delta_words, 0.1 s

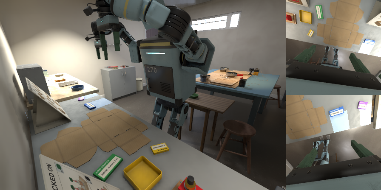R -305 75 1005, 0 100 0, -66 0 75, 110. L -148 6 622, 0 100 0, -66 0 75, 110. Base. Camera 455, -1 36 93, 100 4 0

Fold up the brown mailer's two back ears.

R near 1 L near 1 B508488504
